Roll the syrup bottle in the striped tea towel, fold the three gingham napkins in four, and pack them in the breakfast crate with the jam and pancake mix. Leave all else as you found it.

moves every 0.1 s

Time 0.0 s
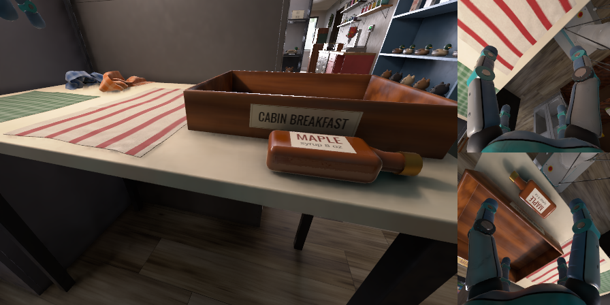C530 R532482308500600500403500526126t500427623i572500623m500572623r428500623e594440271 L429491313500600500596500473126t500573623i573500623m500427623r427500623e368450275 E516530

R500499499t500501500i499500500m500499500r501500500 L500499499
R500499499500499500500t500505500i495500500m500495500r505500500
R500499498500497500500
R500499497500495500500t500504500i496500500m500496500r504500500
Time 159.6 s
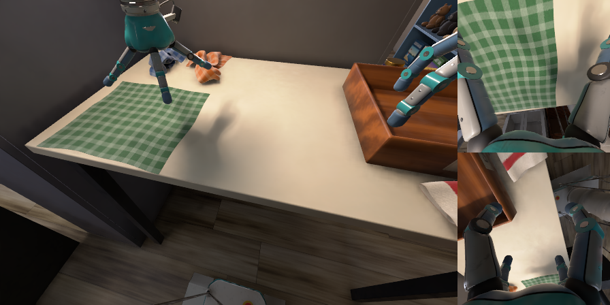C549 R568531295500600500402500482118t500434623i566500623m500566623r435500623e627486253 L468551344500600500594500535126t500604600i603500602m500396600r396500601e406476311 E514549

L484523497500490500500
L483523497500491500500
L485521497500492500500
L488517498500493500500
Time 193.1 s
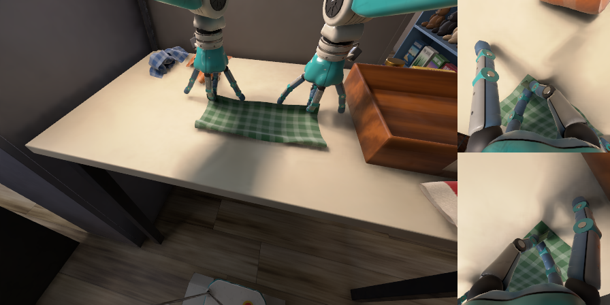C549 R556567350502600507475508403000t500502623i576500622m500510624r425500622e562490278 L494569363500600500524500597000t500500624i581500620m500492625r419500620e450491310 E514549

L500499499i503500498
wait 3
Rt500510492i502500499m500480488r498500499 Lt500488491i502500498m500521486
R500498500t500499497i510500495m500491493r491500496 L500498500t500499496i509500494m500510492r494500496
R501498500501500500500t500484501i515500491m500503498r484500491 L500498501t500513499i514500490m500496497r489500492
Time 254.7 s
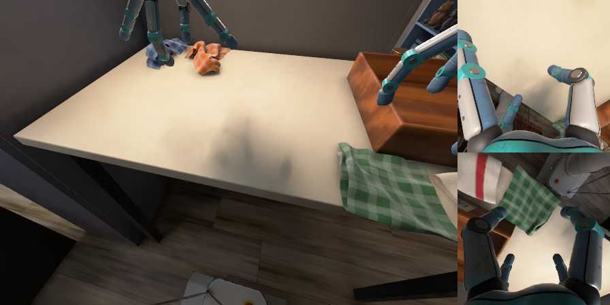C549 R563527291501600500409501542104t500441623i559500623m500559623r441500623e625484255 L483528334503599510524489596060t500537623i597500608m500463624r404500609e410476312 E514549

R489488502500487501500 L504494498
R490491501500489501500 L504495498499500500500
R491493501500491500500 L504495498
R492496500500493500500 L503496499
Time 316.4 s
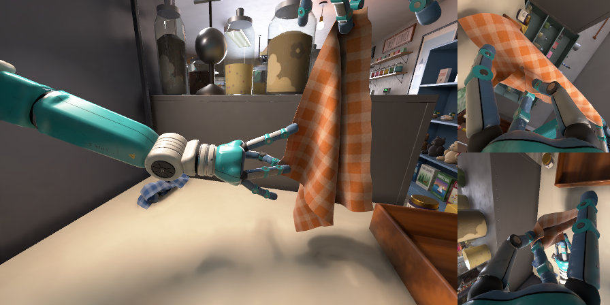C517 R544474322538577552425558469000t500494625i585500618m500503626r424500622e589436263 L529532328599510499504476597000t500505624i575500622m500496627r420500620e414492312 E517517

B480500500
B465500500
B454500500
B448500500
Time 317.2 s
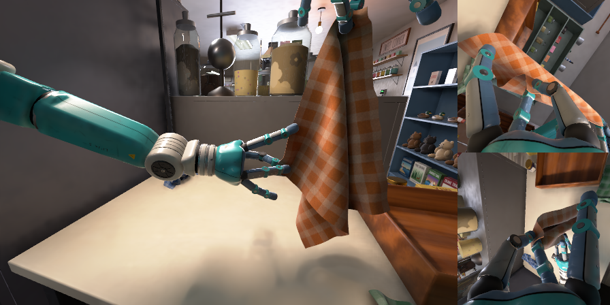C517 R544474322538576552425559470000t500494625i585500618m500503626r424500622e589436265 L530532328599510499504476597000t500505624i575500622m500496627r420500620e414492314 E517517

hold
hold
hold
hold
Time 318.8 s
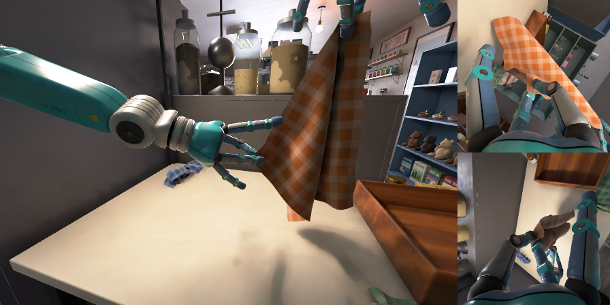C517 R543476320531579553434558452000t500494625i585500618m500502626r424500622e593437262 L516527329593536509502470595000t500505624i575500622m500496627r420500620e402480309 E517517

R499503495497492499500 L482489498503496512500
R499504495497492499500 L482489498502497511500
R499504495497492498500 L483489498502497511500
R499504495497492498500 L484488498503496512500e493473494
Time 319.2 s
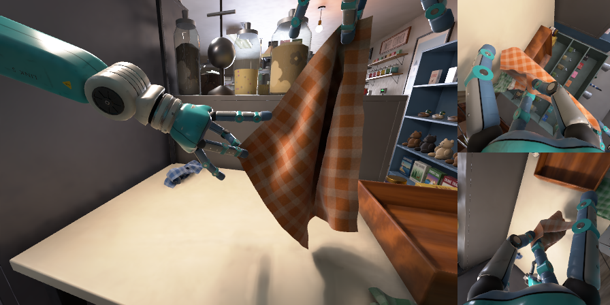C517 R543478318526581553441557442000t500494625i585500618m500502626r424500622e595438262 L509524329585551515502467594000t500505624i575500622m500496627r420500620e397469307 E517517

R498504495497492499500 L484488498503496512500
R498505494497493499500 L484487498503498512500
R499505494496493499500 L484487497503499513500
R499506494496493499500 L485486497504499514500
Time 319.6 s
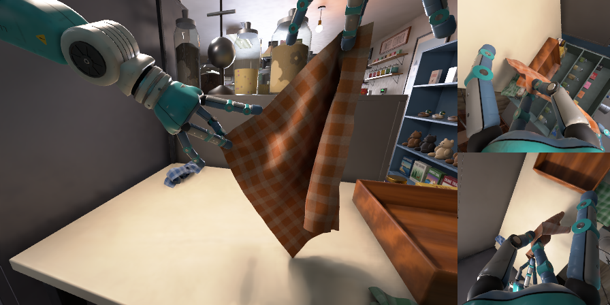C517 R542481316522583551449554433000t500494625i585500618m500502626r424500622e597440262 L501519328573565521505463593000t500505624i575500622m500496627r420500620e396457304 E517517

R498507494496493499500 L484485497504498514500
R497508494497493499500 L484485497504498514500e502474492
R497509493497493500500 L484485497503499514500
R498509493496494499500 L485484496503499514500
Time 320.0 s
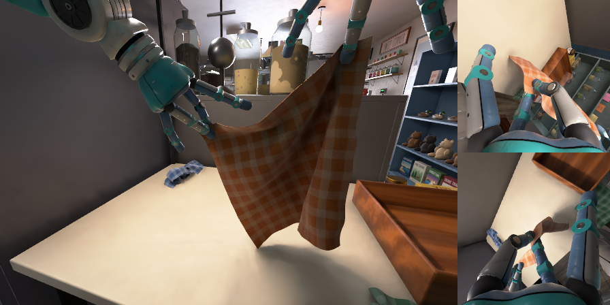C517 R541485314518586549457551426000t500494625i585500618m500502626r424500622e599442262 L494513328558577527511460591000t500505624i575500622m500496627r419500620e396446300 E517517

R498509493496494499500 L486485496503499514500
R497509494496493499500 L487485497504499514500
R498509494496493499500 L488485496504499514500
R498509494496493499500 L491486496504499514500
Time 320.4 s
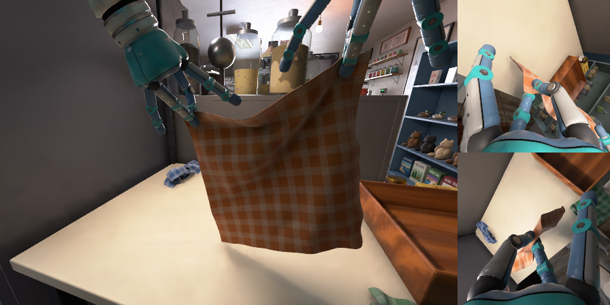C517 R540490312515588545465547419000t500494625i585500618m500502626r424500622e600444262 L488508327541585532518458589000t500505624i575500622m500496627r419500620e398439297 E517517

R498509494497493499500 L492488496503499514500
R498508494498495500500 L492489496503498511500
R499508494498498500500 L493489496502498508500
R498507494499498500500 L493490495501499506500e504489495
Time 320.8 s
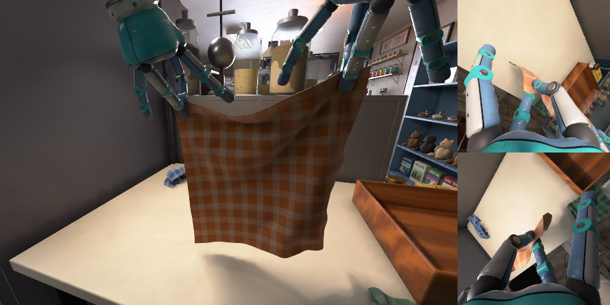C517 R539494309512589543470545415000t500494625i585500618m500502626r424500622e601446263 L485504326527589536523458588000t500505624i575500622m500496627r419500620e401434296 E517517

R498507495499498500500 L494491496501499506500
R499507495499498501500 L495492496502499506500
R499508495 L496492496502499506500
R499507496499499500500 L496492496501499506500
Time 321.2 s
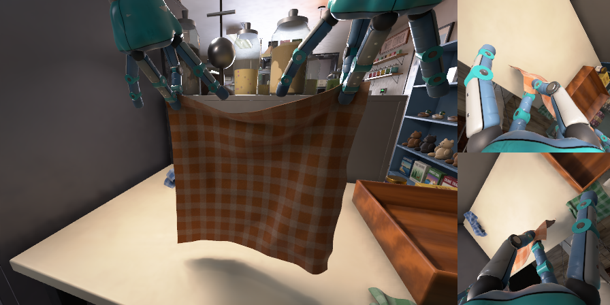C517 R539498308511590542472543414000t500494625i585500618m500502626r424500622e602449263 L482501325518590539525458587000t500505624i575500622m500496627r419500620e403430295 E517517

R498506496498498500500 L497493496501499505500
R499503497 L498495497501499503500
R500501498
hold
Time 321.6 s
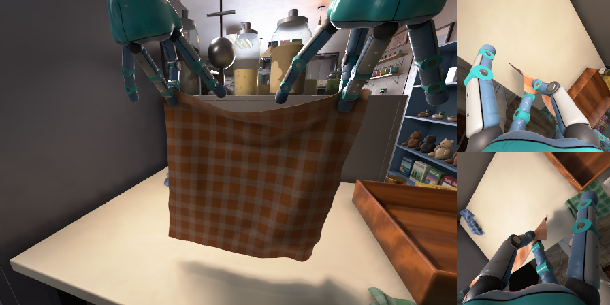C517 R539499307510591541474542413000t500494625i585500618m500502626r424500622e603450263 L482499324514591540526458587000t500505624i575500622m500496627r419500620e404429294 E517517

hold
hold
hold
hold
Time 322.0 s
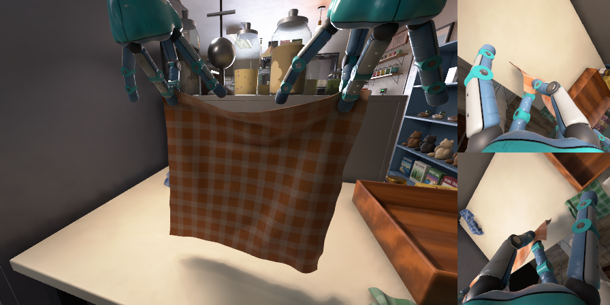C517 R539499307510591541474542413000t500494625i585500618m500502626r424500622e603450263 L482499324514591540526458587000t500505624i575500622m500496627r419500620e404429294 E517517

hold
hold
hold
hold
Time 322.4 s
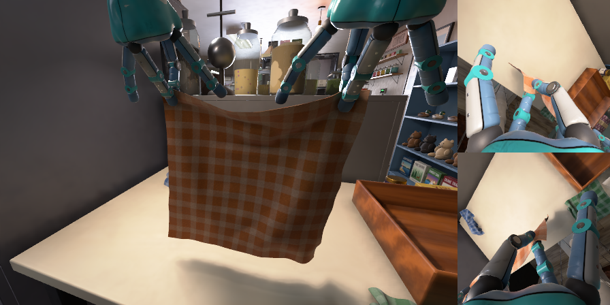C517 R539499307510591541474542413000t500494625i585500618m500502626r424500622e603450263 L482499324514591540526458587000t500505624i575500622m500496627r419500620e404429294 E517517

hold
R500499499 L499500499499500500500
R501500498499500500500 L497500499498500501500
R503501498498500501500 L496501500498500501500
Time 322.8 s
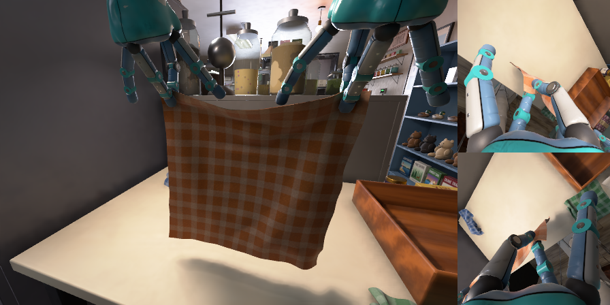C517 R539500307510591540474541413000t500494625i585500618m500502626r424500622e603450263 L481500324514591538526460588000t500505624i575500622m500496627r419500620e404429295 E517517

R503501499497500501500 L496501500498500501500
R503500499 L497501500498500501500
R502500498498500500500 L497500499498500501500
hold
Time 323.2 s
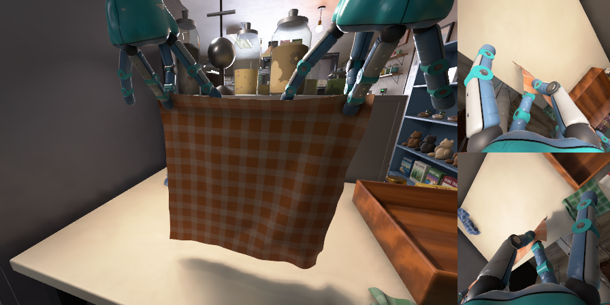C517 R540501306509593537473538411000t500494625i585500618m500502626r424500622e604451263 L480501324513593535526463589000t500505624i575500622m500496627r419500620e404430295 E517517

L499499499
hold
hold
hold
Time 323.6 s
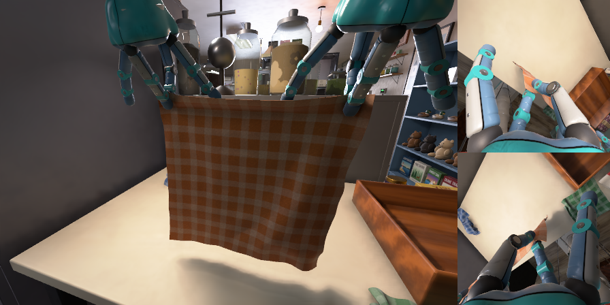C517 R540501306509593537473538411000t500494625i585500618m500502626r424500622e604451263 L480501324513593535526463589000t500505624i575500622m500496627r419500620e403430295 E517517

hold
hold
hold
R502504506 L502504506
R503509512 L504510512
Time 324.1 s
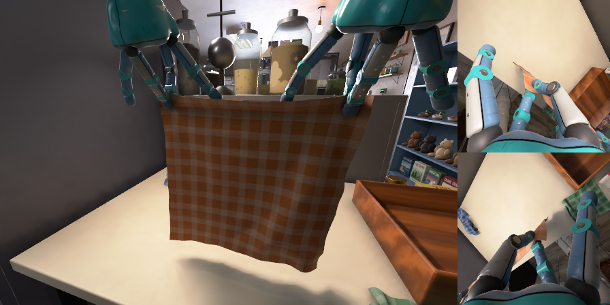C517 R540501307509593537473538411000t500494625i585500618m500502626r424500622e604451263 L480501325513593535526462589000t500505624i575500622m500496627r419500620e404430296 E517517

R504513515499500499500 L505514514500500501500
R504513515e498506503 L505514514
R504513513500500499500 L504513514501499501500
R504513513 L504513513
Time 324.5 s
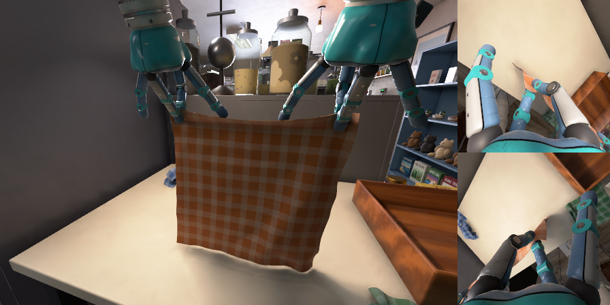C517 R542507314510593536474537411000t500494625i585500618m500502626r424500622e603454265 L482508331511593535527463589000t500505624i575500622m500496627r418500620e408433299 E517517

R504514514 L504513514
R505514514 L504515515
R505514514 L504515515
R504515514 L504515514e511506507
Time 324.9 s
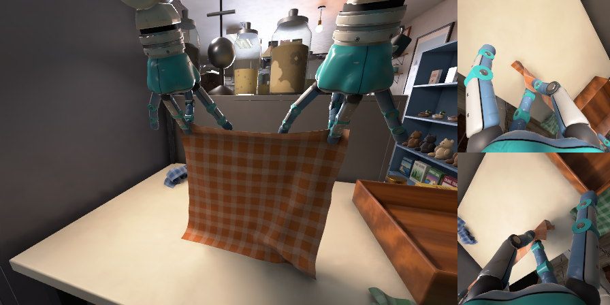C517 R544514320510593536474537411000t500494625i585500618m500502626r424500622e602459266 L484515338511593536526463589000t500505624i575500622m500496627r418500620e412437303 E517517

R504516514 L504515514e511507507
R505515514 L504514514
R504515514 L504515514
R504515513 L504515514
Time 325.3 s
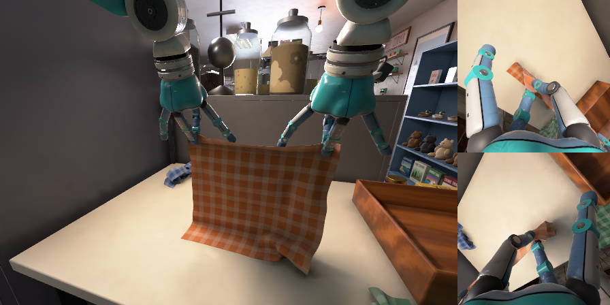C517 R546521327510593536474537411000t500494625i585500618m500502626r424500622e601464268 L486522344511593536526463589000t500505624i575500622m500496627r418500620e416441307 E517517

R505516513 L504515514
R505516513 L504515513
R504515514 L503515514
R504515514 L504515515
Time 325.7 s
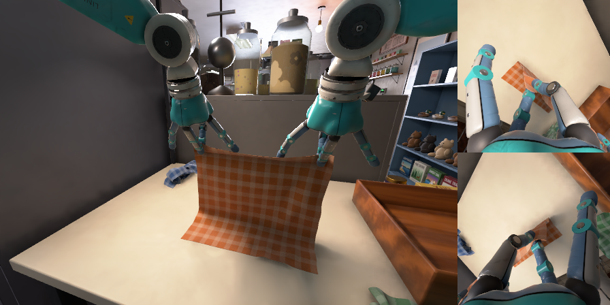C517 R548529333510593536474537411000t500494625i585500618m500502626r424500622e599469269 L488529351511593536527463589000t500505624i575500622m500496627r418500619e420446310 E517517

R505516514 L504516515
R506516515 L504516515
R505516514 L504515514
R504515512 L503515512
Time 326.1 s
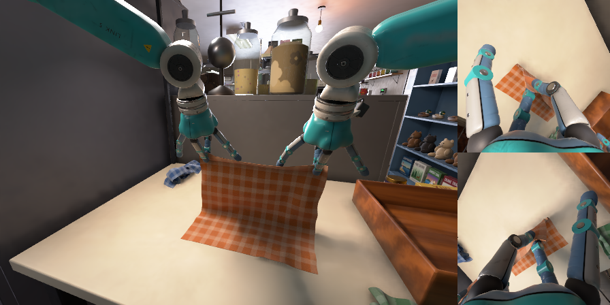C517 R550536340510593536474537411000t500494625i585500618m500502626r424500622e596474271 L490537357511593536527463589000t500505624i575500622m500496627r418500619e424452312 E517517

R502515508 L502515509
R502513505 L501513506
R501507502 L500507502
L500502500
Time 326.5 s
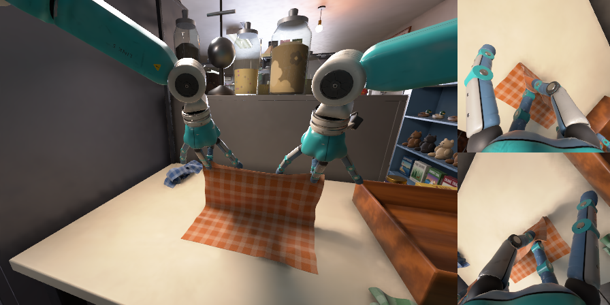C517 R551542343510593536474537411000t500494625i585500618m500502626r424500622e594478271 L491542360511593536527463589000t500505624i575500622m500496627r418500619e427457314 E517517

hold
hold
hold
hold
E499507
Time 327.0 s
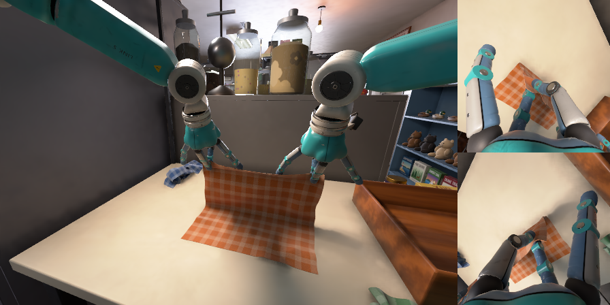C517 R551542343510593536474537411000t500494625i585500618m500502626r424500622e594478271 L491543360511593536527463589000t500505624i575500622m500496627r417500619e427457314 E517517

E496529
E492558
L499498499 E490580
E490582
